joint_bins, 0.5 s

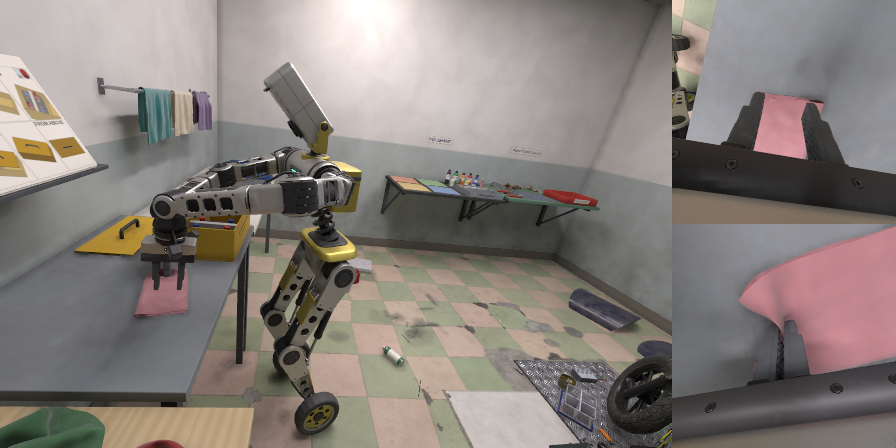R joints 78 -5 -95 45 -93 74 55, 534 45 835, 1 8 -100, 9 99 8, 4. L joints 103 48 -114 84 -82 72 116, 523 292 942, 9 -1 -100, 99 -13 9, 39. Torso joints 416. Base. Camera 492 1041 1400, -45 -82 -35, -89 44 13

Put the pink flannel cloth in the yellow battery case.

140 132 130 146 127 134 143 0 128 128 128 128 128 128 128 90 128 128 128 128
